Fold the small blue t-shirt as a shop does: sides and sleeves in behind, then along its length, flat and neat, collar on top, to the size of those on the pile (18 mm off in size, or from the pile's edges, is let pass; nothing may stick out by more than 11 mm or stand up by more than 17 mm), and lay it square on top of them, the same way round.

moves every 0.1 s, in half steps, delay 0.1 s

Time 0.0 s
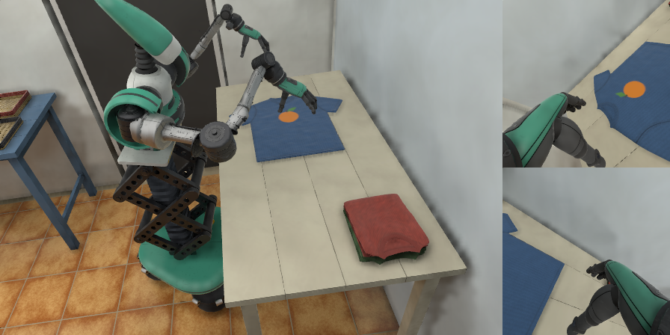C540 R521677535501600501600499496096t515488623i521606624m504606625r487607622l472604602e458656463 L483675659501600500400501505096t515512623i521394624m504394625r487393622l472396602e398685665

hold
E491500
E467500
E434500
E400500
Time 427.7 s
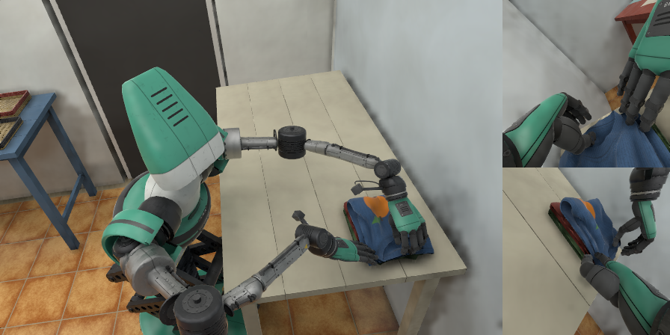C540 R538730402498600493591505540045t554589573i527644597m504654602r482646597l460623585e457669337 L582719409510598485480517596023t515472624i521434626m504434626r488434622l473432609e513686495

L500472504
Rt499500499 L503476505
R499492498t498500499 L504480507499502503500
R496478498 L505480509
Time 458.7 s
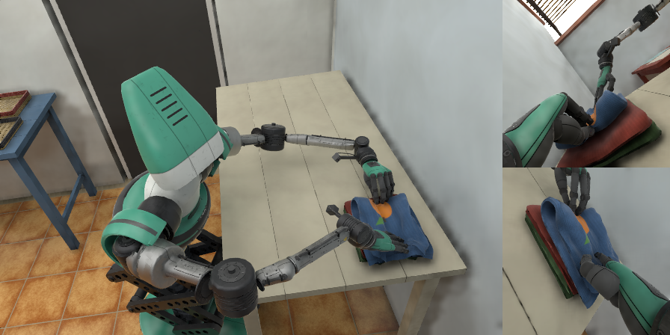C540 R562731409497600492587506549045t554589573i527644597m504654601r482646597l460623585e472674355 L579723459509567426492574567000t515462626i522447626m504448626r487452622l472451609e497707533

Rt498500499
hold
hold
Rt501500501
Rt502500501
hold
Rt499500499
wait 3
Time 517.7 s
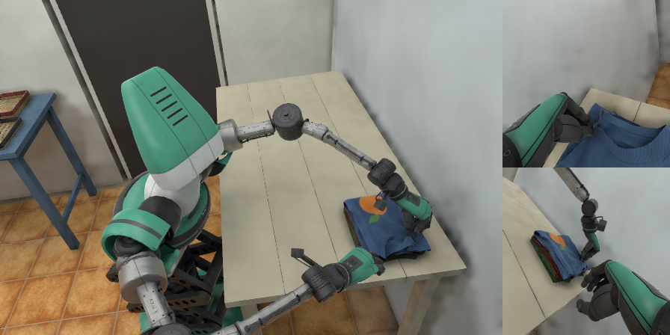C540 R549715389532591525573459555023t515528624i521566625m504566625r488566622l473568609e442682325 L596723423506600497411507545000t515462626i522449626m504450626r487453622l472451610e511666496

L501496490e500498488
L500498493e502504492
hold
L499500498
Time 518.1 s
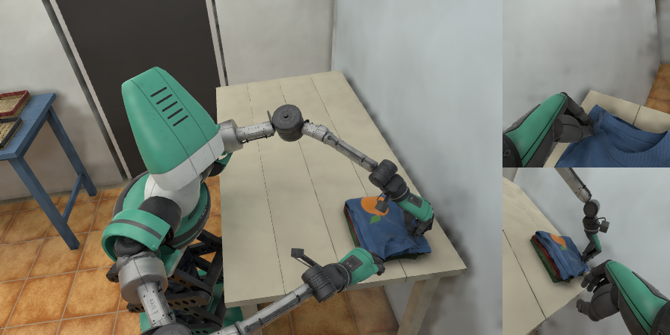C540 R549715389532591525573459555023t515528624i521566625m504566625r488566622l473568609e442682325 L596723421506600497411507545000t515462626i522449626m504450626r487453622l472451610e511666493

hold
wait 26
R492502502497502502500
R485508502494506506500
R478512502492510510500
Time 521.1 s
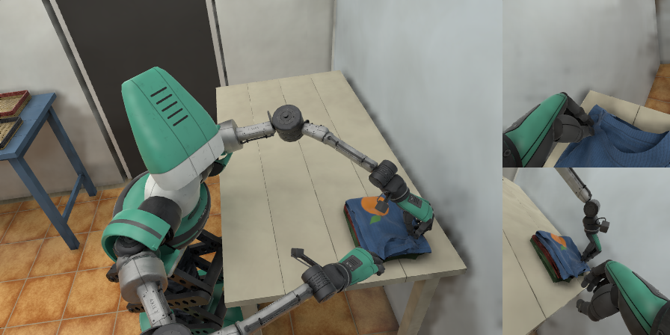C540 R548715389532592524573460555023t515528624i521566625m504566625r488566622l473568609e442681325 L596723421506600497411507545000t515462626i522449626m504450626r487453622l472451610e511666493

R474514504490510511500e491472496
R471516506490512511500
R470518504489512513500
R470518504489512513500
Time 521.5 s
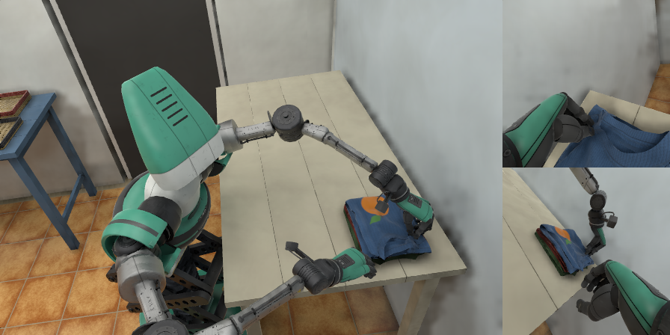C540 R543718389527595516580469552023t515528624i521566625m504566625r488566622l473568609e440676324 L596723421506600497411507545000t515462626i522449626m504450626r487453622l472451610e511666493

R473516505489512513500
R475514506490510511500
R480512505494506509500
R489506502496504505500
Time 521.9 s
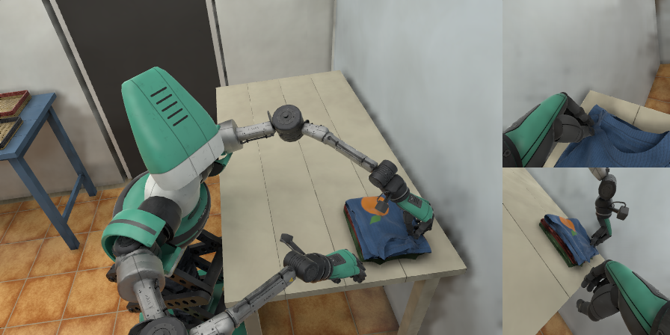C540 R537722390519598507586480547023t515528624i521566625m504566625r488566622l473568609e440674324 L596723421506600497411507545000t515462626i522449626m504450626r487453622l472451610e511666493

hold
hold
hold
R498498501
hold
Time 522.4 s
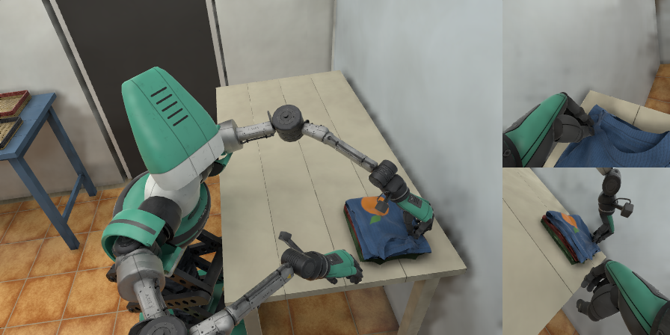C540 R536723390517598505587483545023t515528624i521566625m504566625r488566622l473568609e440674324 L596723421506600497411507545000t515462626i522449626m504450626r487453622l472451610e511666493

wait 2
Rt509504500i501509501m500503501
Rt535520494i502531499m500522505r499510502l499503501
Rt549538480i504555489m500555500r498532502l496513500
Rt540553464i504561476m500567487r496560490l491531494
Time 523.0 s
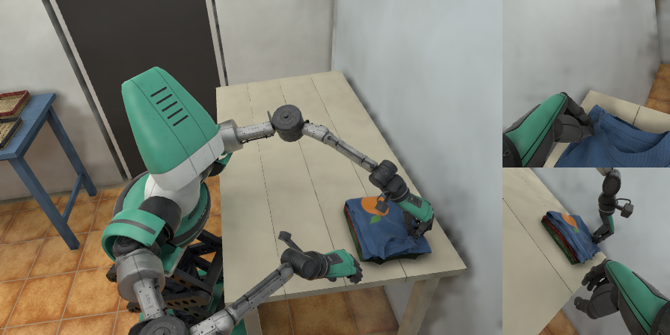C540 R536723390517598505587483545027t528533624i522578626m504572627r488568622l472569609e440674324 L596723421506600497411507545000t515462626i522449626m504450626r487453622l472451610e511666493

Rt508557456m500560473r496558481l489544481
Rt490541467i502519485m500534477r497544474l492535482
Rt488520484i501508492r499519484l497519487
Rt492506496i501506494m501505495r500509491l500508493
